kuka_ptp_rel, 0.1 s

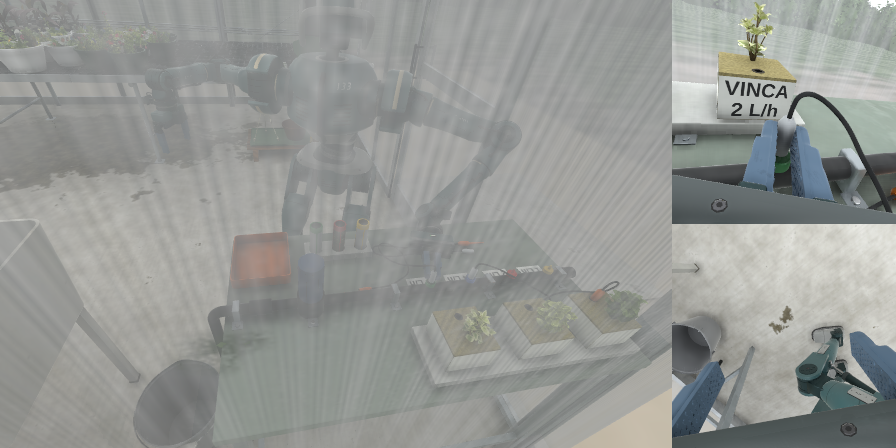R joints 97 129 -92 126 -91 96 -93, 168 -520 129, 0 0 -100, -100 0 0, 110. L joints 59 80 -106 116 130 57 131, 484 390 73, 99 9 -11, 8 -100 -2, 13. Torso joints 355. Base. Camera 1053 250 644, -76 -15 -63, -24 97 6

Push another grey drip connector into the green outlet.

R: PTP_REL {A1 -0.01, A2 -0.06, A3 -0.01, A4 -0.02, A5 0.00, A6 0.01, A7 0.04}
L: PTP_REL {A1 -0.35, A2 -0.41, A3 -0.09, A4 -0.52, A5 -0.35, A6 0.23, A7 0.41}
L: GRIP(0.1)
